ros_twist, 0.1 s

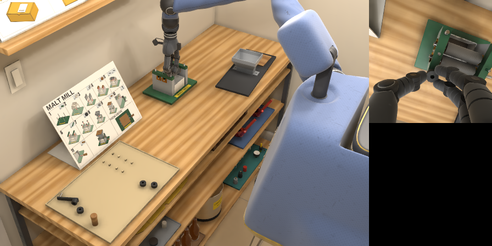R 859 -486 161, 0 1 -100, 24 -97 -1, 12, tips 0 -18 176, 15 18 178, -15 16 177. Base. Camera -147 1031 1297, 41 -67 -63, -85 -53 1

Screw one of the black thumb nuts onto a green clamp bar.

twist: {linear: {x: 0.001, y: -0.004, z: -0.028}, angular: {x: 0.00, y: 0.00, z: 0.00}}
gripper: {position: 0.000}
thumb: {thumb_x: 0.000, thumb_y: 0.000, thumb_z: 0.000}
index: {index_x: 0.000, index_y: 0.000, index_z: 0.000}
middle: {middle_x: 0.000, middle_y: 0.000, middle_z: 0.000}
cmd_vel: {linear: {x: 0.000, y: 0.000}, angular: {z: 0.00}}
